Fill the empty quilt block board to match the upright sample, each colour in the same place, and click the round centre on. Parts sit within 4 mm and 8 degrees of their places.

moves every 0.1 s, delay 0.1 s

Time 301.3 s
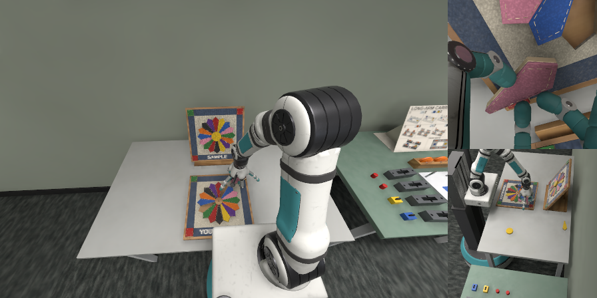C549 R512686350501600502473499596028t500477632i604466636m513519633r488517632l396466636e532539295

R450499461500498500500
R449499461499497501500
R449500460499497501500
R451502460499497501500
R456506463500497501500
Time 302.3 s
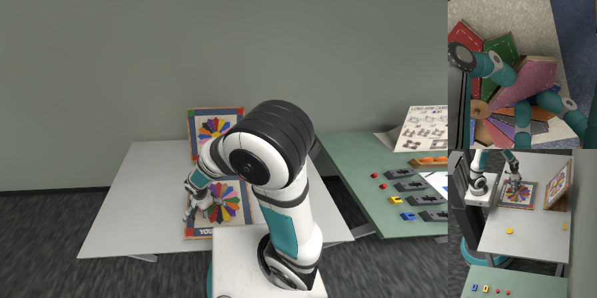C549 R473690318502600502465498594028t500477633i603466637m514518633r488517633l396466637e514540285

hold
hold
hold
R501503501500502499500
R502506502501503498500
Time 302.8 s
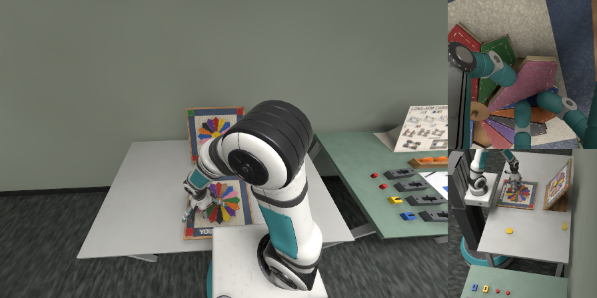C549 R473690319502600502466499594028t500477633i603466637m514518633r488517633l396466637e513540286

R504507502501502498500
R507506502
R509504503
R509501503
R505500502
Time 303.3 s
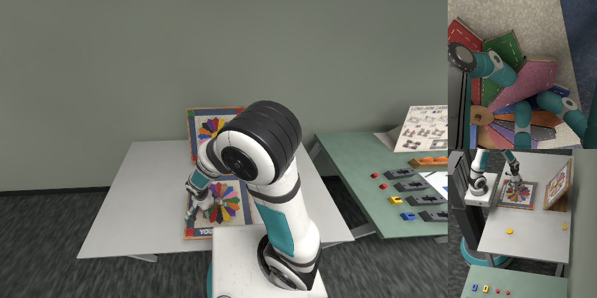C549 R476693320504600503468499595028t500477633i603466637m514518633r488517633l396466637e512541288

hold
R501500500
R501501500
Rt500501500m500499500
Rt500499500m500501500r500501500
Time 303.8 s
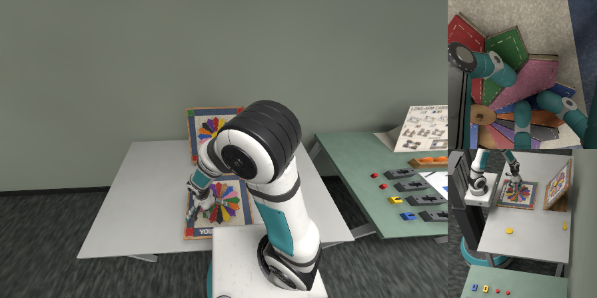C549 R477694320504600503468499595028t500477633i604466637m514518633r488517633l396466637e512542288

R501500499m501501500r499501500
Rt500498500
Rt500498500m501502500r499502500
R501499500t500495500m503503500r498503500
R501496500t500494500i503499498m504505500r496505500l497499498
R501494500i505498496m502503500l494498495
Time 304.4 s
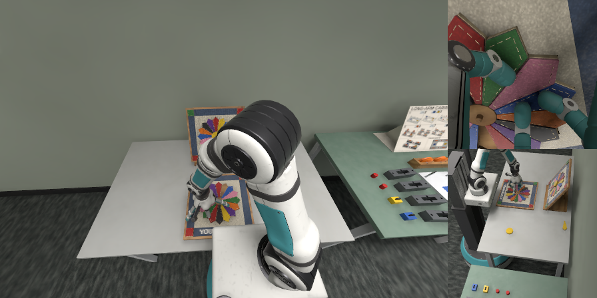C549 R477694320504600503468499595032t500475633i604466637m515520633r487518632l396466637e512542288

R501495499t500499500i507498494l493498494
Ri506498495l494498495
Ri505499496
Rl498499498
R501498501i501500499l499500499
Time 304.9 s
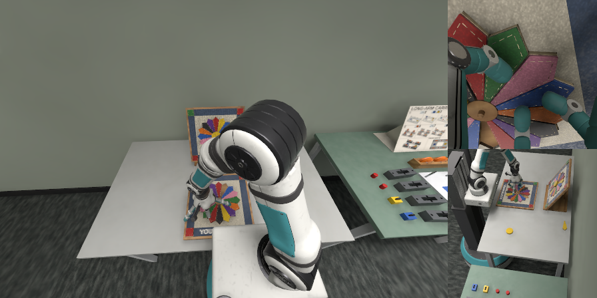C549 R477693320504600503468499595041t500471633i612464630m517523633r484522633l388463630e513541288

R505492505500501500500
R512486510l497499497
R523483519500502500500i502499498l497499497
R533484529500503501500
R543490536500503501500
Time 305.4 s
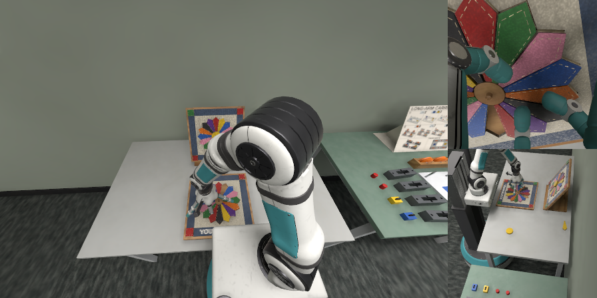C549 R482688325504600503470499595041t500472633i611464631m517523633r484523633l389464630e519539287

R549497539500502500500i501500499
R551500540500501500500
R551500541
R552499541
R552500540
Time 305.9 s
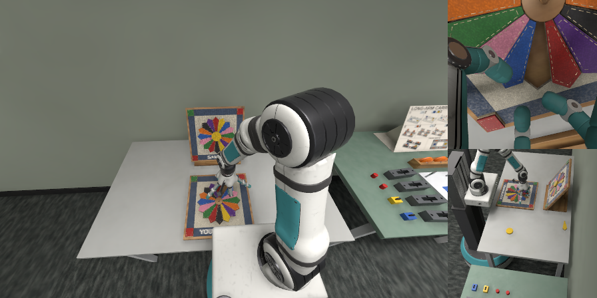C549 R508686348502600502473499596041t500472633i613464629m517523633r484523633l388464630e531539295

R552500540
R552500541500499500500
R551499543
R550499544
R548500545
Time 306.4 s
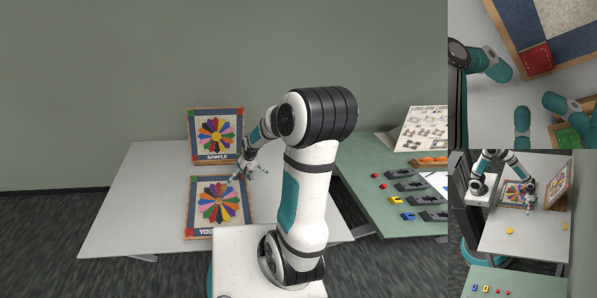C549 R532686368501600501472499596041t500472633i613464629m517523633r484523633l388464630e539542305

R546500547
R543500549500501500500
R540499552500502500500
R536499555500504500500
R530500558500506500500
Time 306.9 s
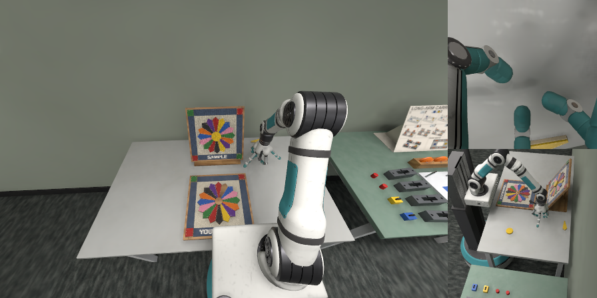C549 R556686394500600500473500596041t500472633i613464629m517523633r484523633l388464630e549553320

R522501560501508500500
R515501561501510500500
R507503557501511500500
R501507549501510500500
R497507535501508500500
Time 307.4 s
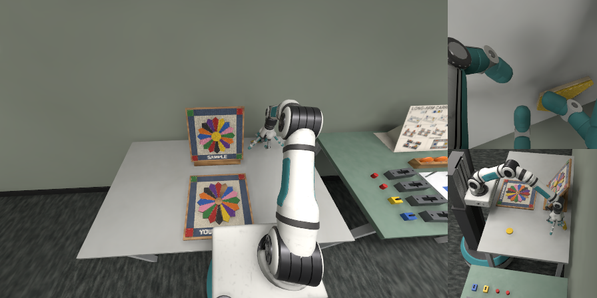C549 R566687425500600499489501599041t500472633i613464629m517523633r483523633l388464630e554574337

R497505521501505500500
R498502509501503500500
hold
hold
hold
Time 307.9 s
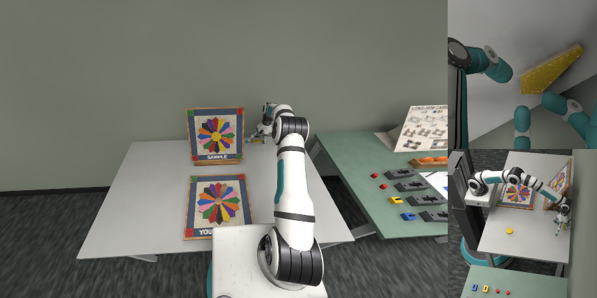C549 R565689436500600500498500600041t500472633i613464629m517523633r483523633l388464630e554586343

hold
R500506499
R500513499
R499517499
R499515500
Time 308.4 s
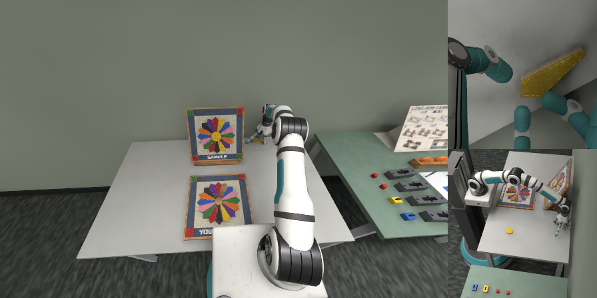C549 R565692436500600500497500600041t500472633i613464629m517523633r483523633l388464630e554587344

R500511499
R501506499
hold
R500500498
R499500495
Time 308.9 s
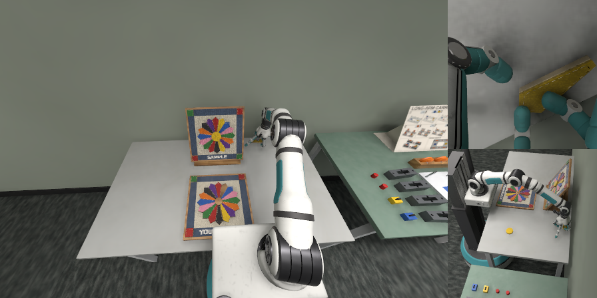C549 R565697436500600500497500600040t500472633i613464629m517523632r484522632l388464630e554590345

R498500490
R497500482
R496500476
R496500479
R497500486r500501501
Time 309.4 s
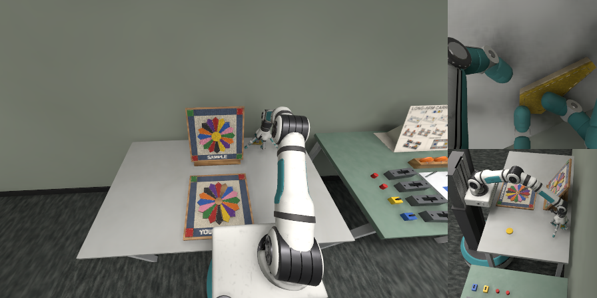C549 R563698430500600500497500600040t500472633i613464629m516523632r484522632l388464630e553583342

R499500494500500500500
hold
Rm500499501
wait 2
R501496499
R500491499500499500500
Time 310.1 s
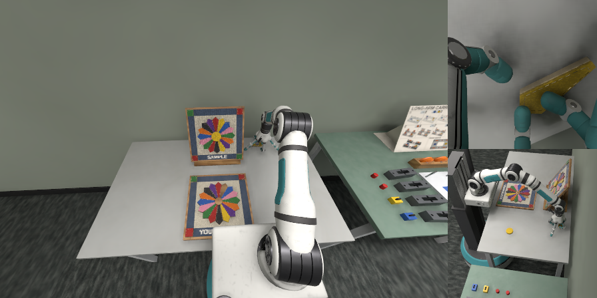C549 R562697427500600501497499600040t500472633i613464629m516522633r484523632l388464630e553580341

R499487501500497500500m500501500
R497485504500494500500
R494485510500487500500
R491487513500482500500
R491492511500485500500
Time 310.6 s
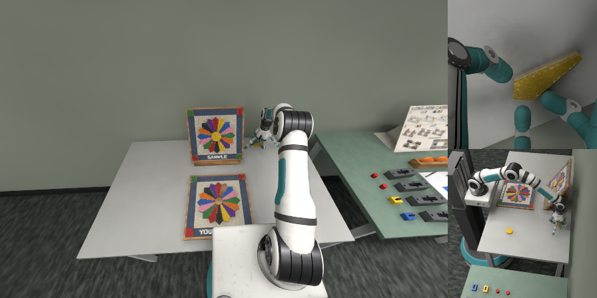C549 R561692429500600500487500599040t500472633i613464629m516523633r484523633l388464630e552579340

R494497506500491500500
R498499502500496500500
hold
hold
hold
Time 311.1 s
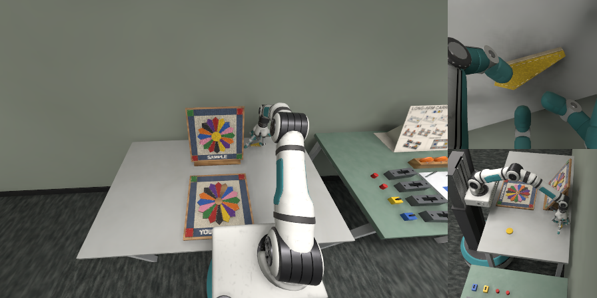C549 R558690432500600500472500596040t500472633i613464629m516523633r484523633l388464630e551581341

R500507500
R500514501500499500500
R500517500
R500515500t500502500m499498500r501498500l499500499
R500511500t500506500m497495500r503495500
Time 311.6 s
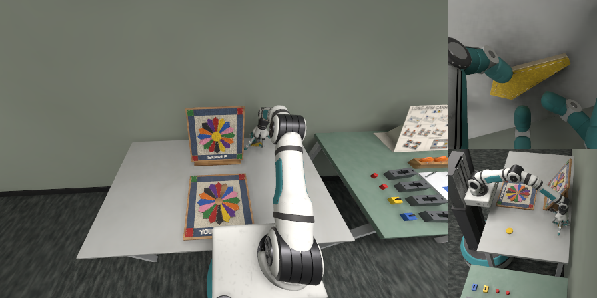C549 R558696433500600500471500596040t500472633i613464629m516523633r484523633l388464630e551584343

R501507499
R501502499t500505500m497495500r503495500
Rt500504500m497495500r503495500
Rt500499499m497495499r500499499
Rt500502498i499500501m499498498r501498498
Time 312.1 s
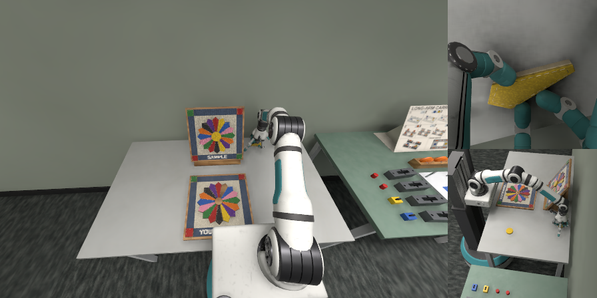C549 R558698433500600500471500596030t500477634i613464629m513518634r486519634l389464631e551586344

Ri496501503r501498497l501500500
Rt500504499i495501504r502497499l501500501
Rt500503499i495501504r501497499l502500501
R500495499i495501504
R500490498
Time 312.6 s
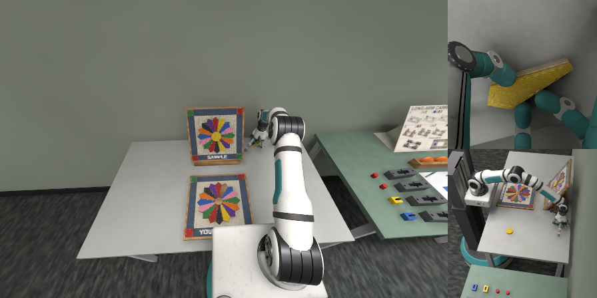C549 R558698433500600500471500596029t500477633i608465633m512517632r487519634l392465634e551586344

R502482492500498500500i496501503l504502503
R504477484500494500500
R505473470500489500500
R504475456500485500500
R500484444500481500500
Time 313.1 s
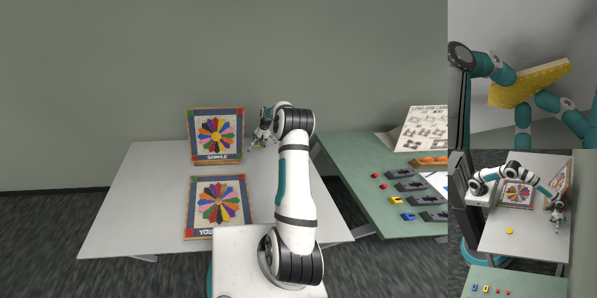C549 R560688423500600500460500592029t500477633i604466636m512517632r487519634l396466636e551575338

R495494437499479500500
R486499436498479500500
R478499437499480500500
R470500440499481500500
R464500443499482500500
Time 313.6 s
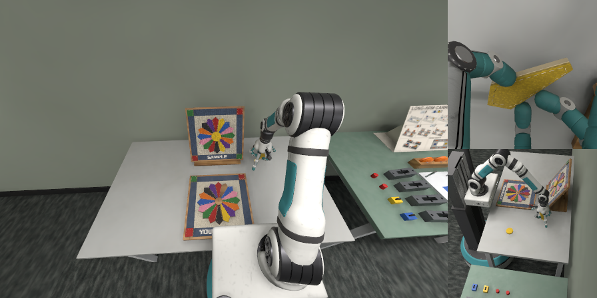C549 R553685391500600500429500571029t500477633i604466636m512517632r487519634l396466636e548553320

R457499448499483500500
R453499452499484501500t500503498m500499501r500496498
R449499456498485501500
R447500459498486500500
R444500462499487500500
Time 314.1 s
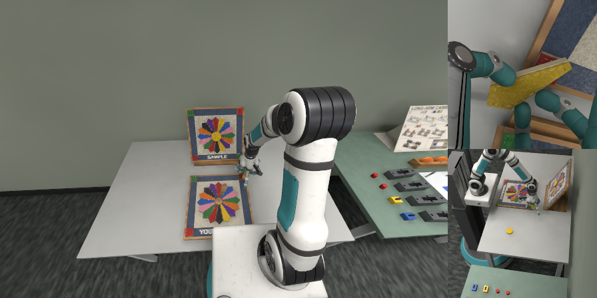C549 R529686366501600499411501546029t500477633i604466636m512517633r486519634l396466637e539543305

R444501464499487501500
R448505469499488502500
R455509475499489501500
R468509483500492501500
R480507490500496501500
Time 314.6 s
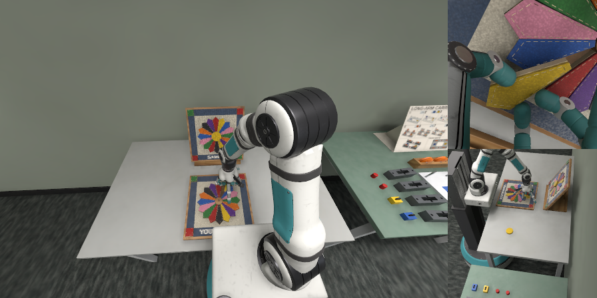C549 R502688349501600498403502525029t500477633i604466636m512517634r486519634l396466637e528541299

R491503495
R498500499499499501500
hold
R501499500500500501500
hold
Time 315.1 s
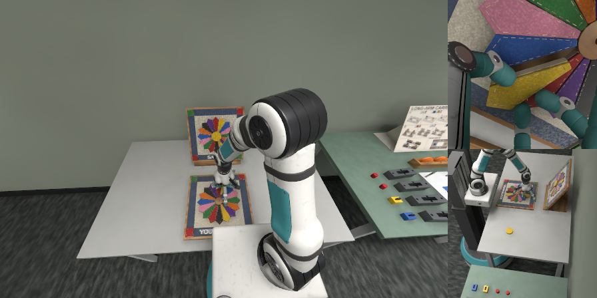C549 R499690347500600498403501523029t500477633i604466636m512517634r486519634l396466637e525542299

hold
R501503499
R501507499499500501500
R500508496
R499506494m500498498
